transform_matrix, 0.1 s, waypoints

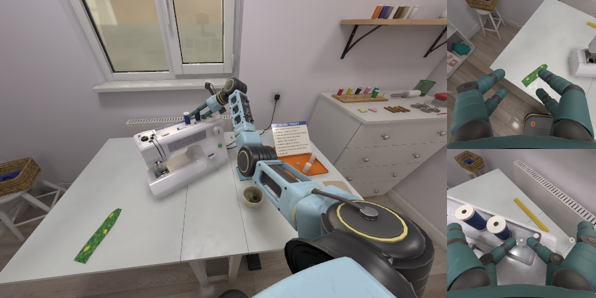R 735 -347 1039, 70 33 -64, 42 -91 0, 112, tips 19 -92 115, 19 88 118, -19 16 131, -19 -18 131. L 473 291 1079, 64 5 -77, 9 -100 0, 51, tips 19 34 131, 19 -33 131, -19 -33 131, -19 33 131. Base. Head -34 40. Camera 123 -47 1373, 63 -43 -65, -57 -82 0
right matrix: 0.582 0.422 0.695 0.735 0.268 -0.907 0.326 -0.347 0.768 -0.003 -0.641 1.039; gripper: 0.112; thumb: 0.019 -0.092 0.115; index: 0.019 0.088 0.118; middle: -0.019 0.016 0.131; ring: -0.019 -0.018 0.131
left matrix: 0.764 0.086 0.640 0.473 0.068 -0.996 0.053 0.291 0.642 0.003 -0.767 1.079; gripper: 0.051; thumb: 0.019 0.034 0.131; index: 0.019 -0.033 0.131; middle: -0.019 -0.033 0.131; ring: -0.019 0.033 0.131
base: 0.000 0.000 0.000
head: -0.601 0.701

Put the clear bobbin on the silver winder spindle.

right matrix: 0.588 0.414 0.695 0.735 0.267 -0.910 0.317 -0.347 0.764 0.000 -0.646 1.037; index: 0.019 0.091 0.115; middle: -0.019 0.021 0.131; ring: -0.019 -0.019 0.131
left matrix: 0.767 0.086 0.635 0.474 0.064 -0.996 0.058 0.290 0.638 -0.004 -0.770 1.079; gripper: 0.052; index: 0.019 -0.034 0.131; middle: -0.019 -0.034 0.131
base: 0.000 0.000 -0.001
head: -0.595 0.700
